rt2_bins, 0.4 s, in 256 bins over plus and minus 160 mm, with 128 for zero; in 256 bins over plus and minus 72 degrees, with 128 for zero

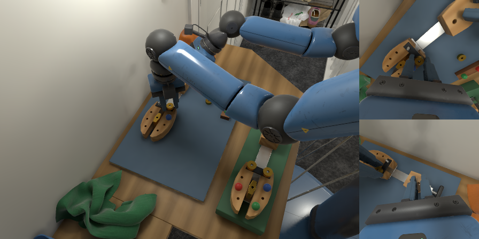R 596 -61 73, 59 40 -70, 56 -83 0, 13. L 578 73 69, 1 0 -100, -79 -61 -1, 27. Base. Camera 320 488 672, 28 -51 -82, -91 -40 -6

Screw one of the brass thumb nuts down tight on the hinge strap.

0 128 128 128 128 128 128 219 128 128 127 128 128 127 255 128 128 128
